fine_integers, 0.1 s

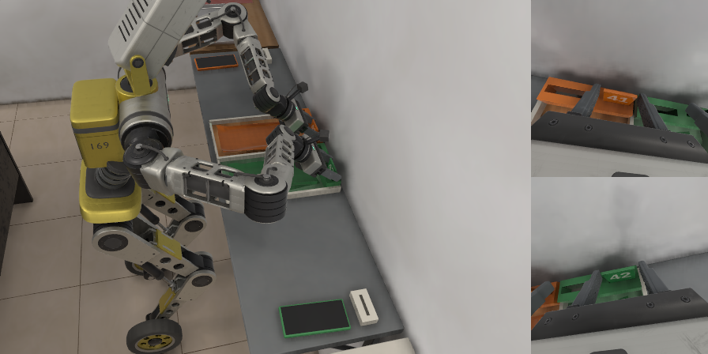R 544 -152 916, 78 0 -63, 0 -100 0, 66. L 543 20 915, 77 0 -63, 0 -100 0, 66. Base. Camera 106 -987 1845, 19 65 -73, 97 -22 6
54356,-15181,91601,28329,-19,13529,6582,54324,2022,91523,-28390,83,-13433,6583,0,0,0

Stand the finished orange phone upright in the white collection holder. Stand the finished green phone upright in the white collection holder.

53539,-15272,92271,28383,6,13333,6582,53353,2094,92383,-28467,68,-13323,6583,4,-6,-5
